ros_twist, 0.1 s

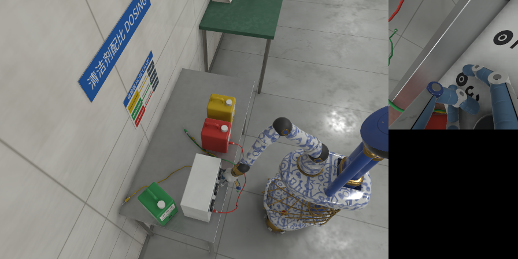R 554 213 860, 42 10 -90, 88 19 43, 37, tips 0 29 102, 23 13 147, -22 12 146. Base. Camera 420 862 2559, 21 -48 -85, -95 -29 -8

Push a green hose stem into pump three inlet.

twist: {linear: {x: 0.000, y: 0.000, z: 0.000}, angular: {x: 0.00, y: 0.00, z: 0.00}}
gripper: {position: 0.046}
thumb: {thumb_x: 0.000, thumb_y: 0.000, thumb_z: 0.000}
index: {index_x: 0.000, index_y: 0.000, index_z: 0.000}
middle: {middle_x: -0.009, middle_y: 0.009, middle_z: 0.003}
cmd_vel: {linear: {x: 0.000, y: 0.000}, angular: {z: 0.00}}
